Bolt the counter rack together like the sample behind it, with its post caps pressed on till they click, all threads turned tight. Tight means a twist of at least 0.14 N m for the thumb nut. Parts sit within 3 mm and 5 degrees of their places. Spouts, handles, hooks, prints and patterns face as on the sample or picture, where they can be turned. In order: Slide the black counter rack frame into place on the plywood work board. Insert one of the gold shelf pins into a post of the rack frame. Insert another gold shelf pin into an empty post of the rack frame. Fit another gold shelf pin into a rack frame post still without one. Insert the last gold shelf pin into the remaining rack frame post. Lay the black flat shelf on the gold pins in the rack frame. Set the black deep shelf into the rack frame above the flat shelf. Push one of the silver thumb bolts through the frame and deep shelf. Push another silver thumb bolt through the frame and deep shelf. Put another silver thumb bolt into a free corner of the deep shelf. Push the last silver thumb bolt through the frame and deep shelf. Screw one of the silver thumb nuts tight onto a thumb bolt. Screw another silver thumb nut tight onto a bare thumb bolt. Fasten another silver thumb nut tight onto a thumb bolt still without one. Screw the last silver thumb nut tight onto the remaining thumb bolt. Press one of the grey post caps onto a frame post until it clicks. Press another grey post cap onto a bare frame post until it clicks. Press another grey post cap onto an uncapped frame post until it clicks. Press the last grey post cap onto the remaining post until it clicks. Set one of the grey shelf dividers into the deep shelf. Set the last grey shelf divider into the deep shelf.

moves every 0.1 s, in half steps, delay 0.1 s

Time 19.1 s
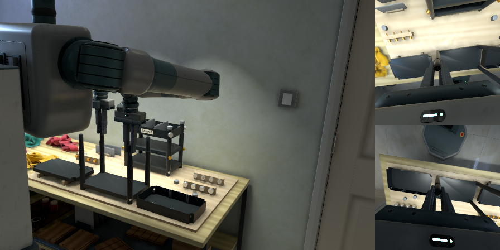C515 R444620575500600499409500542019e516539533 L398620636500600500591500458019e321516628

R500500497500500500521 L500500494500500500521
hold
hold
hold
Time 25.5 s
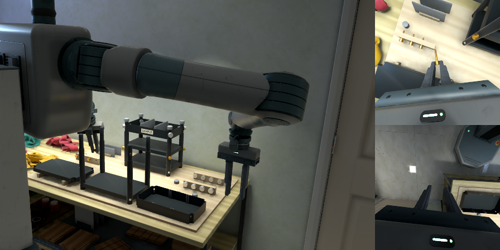C515 R546627499500600500413500550040e552528420 L384650661506596528599492509014e312537623

L614392457483432499500
L621400456486432502500e620478538
L627410453487432504500
L631418452488432505500
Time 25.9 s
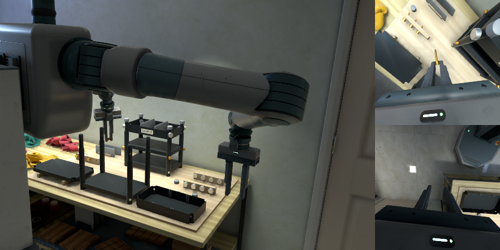C515 R546627499500600500413500550040e552528420 L404632654496598519587494550014e326533629

L634430449493432507500
L637442446494432508500
L642458442495432510500
L644472438497432508500e676504484
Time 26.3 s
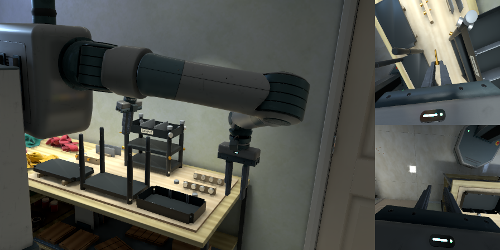C515 R546627499500600500413500550040e551528420 L429620646485599509559501581014e352531634

L642492434499432511500e679512469
L640510431501432513500e682524452
L633536426502434514500e676540436
L622560423504436513500
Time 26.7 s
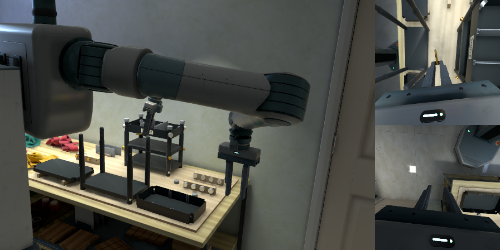C515 R546627499500600500413500550040e551528420 L455620635476597499520506598014e384533630

L602586422506442513500
L579606424506446513500
L552620429506454513500
L527624438507462510500
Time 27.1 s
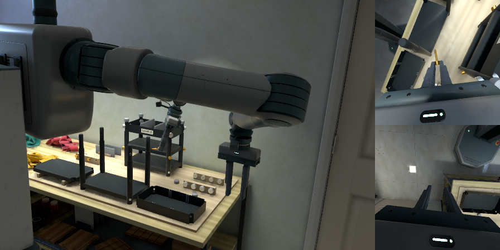C515 R546627499500600500413500550040e551528420 L473635622468594491484504599014e411544616

L505604452505472506500
L493576468504480504500
L491540484
hold
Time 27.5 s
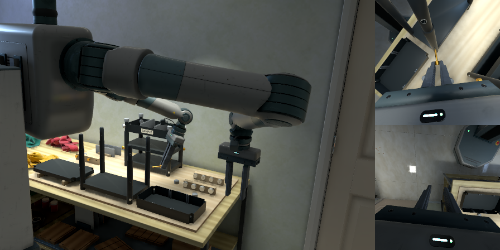C515 R546627499500600500413500550040e551528420 L476652614465593488467500594014e421556605

L496504498
hold
hold
L493498498
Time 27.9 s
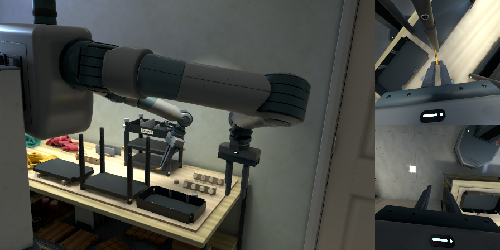C515 R546627499500600500413500550040e551528420 L476654613465593487466500594014e422558603

L492498497
L486498496
L485498495499500501500
L482498495
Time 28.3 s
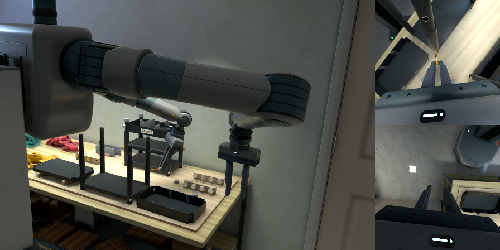C515 R546627499500600500413500550040e551528420 L474654613465593488466500594014e421558604

L481498493
L476498492
L471496491
L469498490
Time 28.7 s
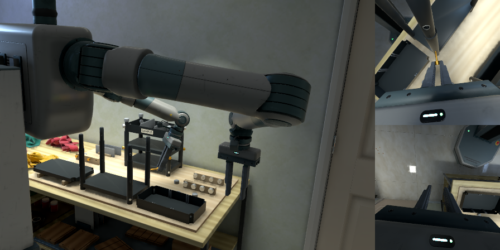C515 R546627499500600500413500550040e551528420 L472654612464593487466500594014e418558606

L467496490
L468498488500500500500
L469498490
L478498493
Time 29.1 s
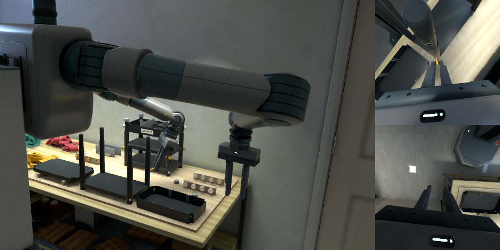C515 R546627499500600500413500550040e551528420 L466654610465593487466500594014e412558611

hold
hold
hold
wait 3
L496498501
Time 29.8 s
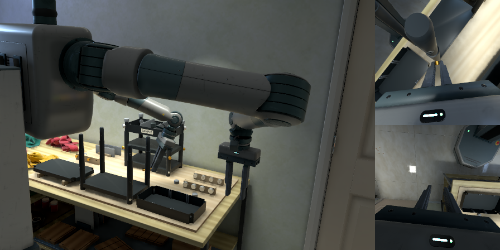C515 R546627499500600500413500550040e551528420 L465654609464593487466500594014e410558612

hold
hold
L496498501500500500511
hold
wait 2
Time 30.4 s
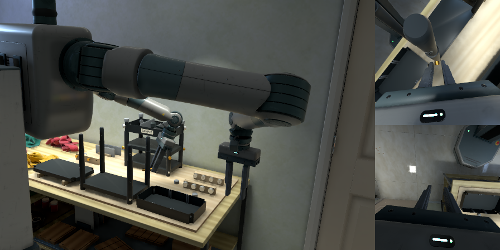C515 R546627499500600500413500550040e551528420 L464654609464592487466500594025e410558613

L499498499
L508488503
L516478509501500499500
L511470525506496497500
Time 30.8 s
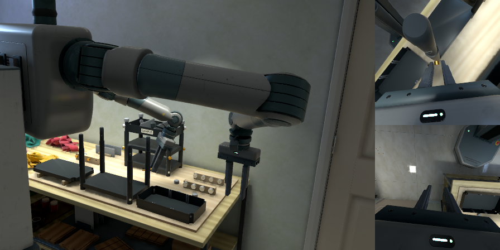C515 R546627499500600500413500550040e551528420 L465654610464592487466500594025e410557612

L494470541509492495500
L462468572515486489500
L437464597521482487500
L410466613525478483500
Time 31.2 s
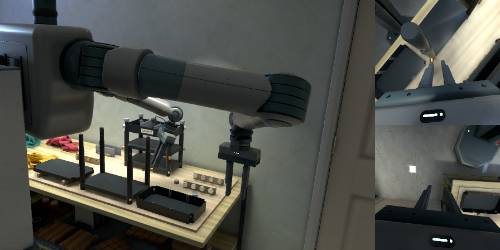C515 R547627499500600500413500550040e551528420 L465649616467594491463496593025e407553616

L398472613525474480500
L386480610527472479500
L382486606525472477500
L378492601525472477500
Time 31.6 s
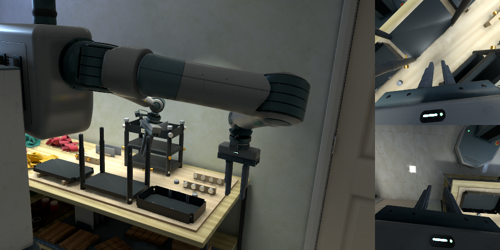C515 R546627499500600500413500550040e551528420 L448644636478598502448487585025e383547628

L374500597524472476500
L371508589523472474500
L368514586521472473500e342492497
L365522581521472473500e348494486
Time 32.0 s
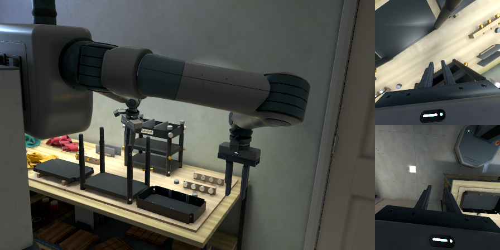C515 R546627499500600500413500550040e551528420 L426644653491599514432484572025e354544632

L364528573518474473500e355498477
L363536566517476474500e364502469
R499498499 L365542562514476474500e376504464
L365552557513478475500e393506462
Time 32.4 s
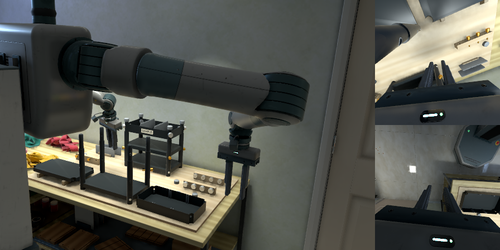C515 R546627499500600500413500550040e551528420 L402649666504597526419488558025e327543628

L366558551513480478500e409510461
L370566541511484479500e424512463
L381570532509488484500e445518469
L405562520506492486500e467520478
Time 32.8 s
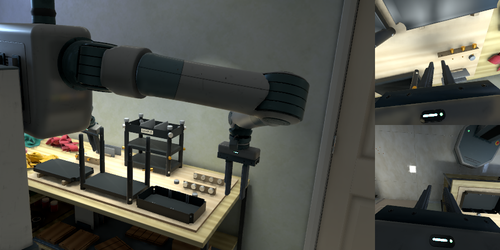C515 R546626499500600500413500550040e551528420 L378659675513593534411496546025e309544620

L433548512503494492500
L463528507
hold
hold
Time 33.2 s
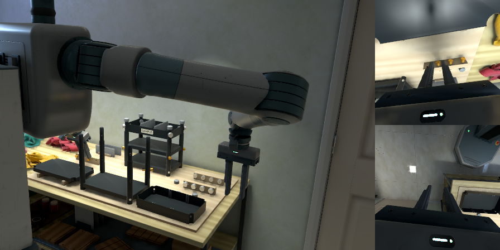C515 R546626499500600500413500550040e552528420 L364669678518591537409500543025e304547617

hold
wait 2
L500498497
L502498496
hold
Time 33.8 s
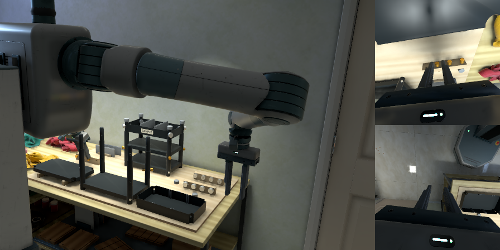C515 R546626499500600500413500550040e552528420 L364669678518591537409500542025e304547617

hold
hold
L503510503
L505520506
L507528510
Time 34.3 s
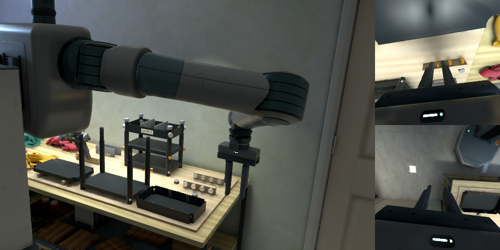C515 R546626499500600500413500550040e552528420 L364669678518591537409500542025e305547617

L507526510
L504516507
L501506501501500501475
hold
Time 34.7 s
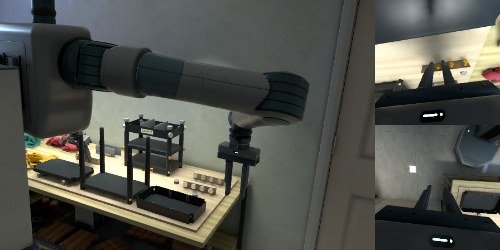C515 R546627499500600500413500550040e552528420 L366674680518591537409500542025e308551618

hold
hold
L499498496
L492498483
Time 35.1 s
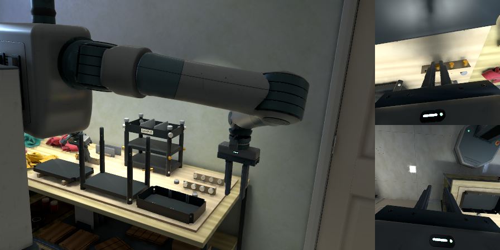C515 R546626499500600500413500550040e552528420 L366675680517591537409499542014e308551618

L485498465
L478500455
L480494451
L495464459499496501500
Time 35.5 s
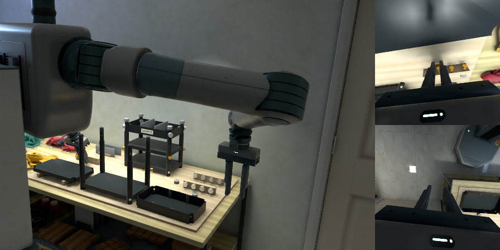C515 R546627499500600500413500550040e552528420 L363675675517591538409499542014e305551616

L517426468499492501500
L538390471498490504500e484450506
L554370467497490505500
L564360461497490505500
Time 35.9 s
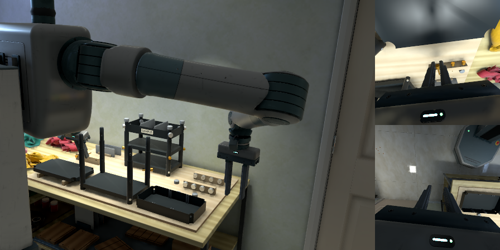C515 R546627499500600500413500550040e551528420 L367662669514592538408498538014e300545615

L572360457496490504500
L578364452498490504500
L582368448497490505500
L588374442497490505500e549484531
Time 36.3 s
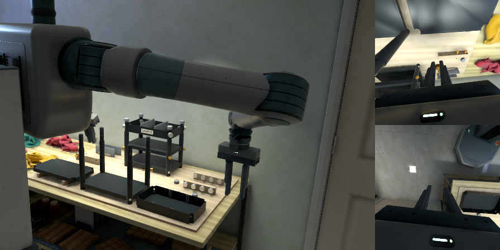C515 R546626499500600500413500550040e552528420 L382635661508592537405496532014e300537617

L593380438497490505500e567482539
L598388433498490504500
L600398426498490504500
L605408419497490505500
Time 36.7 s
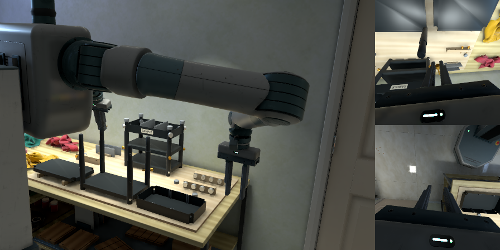C515 R546627499500600500413500550040e552528420 L397617652504593536404494526014e309535622

L607416412497490505500e636498544
L611430405498488507500e654496542
L610442398500488506500e668498532
L609460391498488507500e677500521
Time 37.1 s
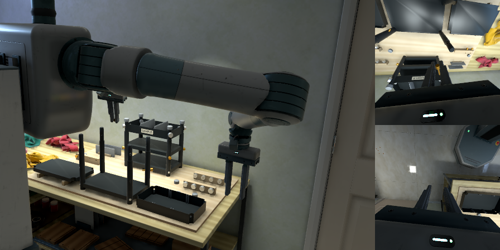C515 R546627499500600500413500550040e552528420 L416603637499594535402491520014e330535630

L608476384498488507500e682482511
L603496378498486507500e694452498
L597510375498484507500e691444485
L588528373498484507500e686456467
